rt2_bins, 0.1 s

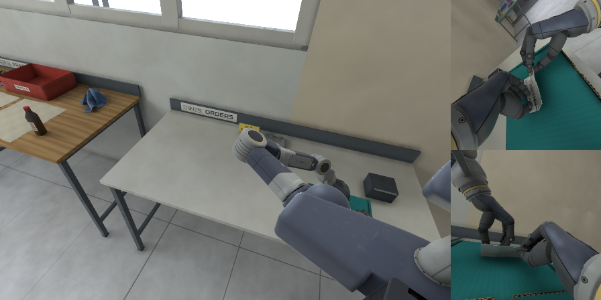R 391 128 136, 71 49 -50, 63 -12 77, 0, tips 16 38 124, 21 48 125, 4 50 125, -13 47 122, -27 49 109. L 405 207 117, 7 -2 -100, -50 86 -5, 13, tips 15 -35 122, 20 -63 124, 4 -64 125, -13 -66 122, -27 -68 109. Base. Camera -363 179 923, 57 48 -66, 67 -74 4

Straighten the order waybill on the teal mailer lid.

0 128 128 128 128 128 128 254 128 126 129 128 129 129 128 128 128 128 128 128 128 128 128 128 128 128 128 128 128 209 128 130 128 128 127 129 128 128 128 128 128 128 128 128 128 128 128 128
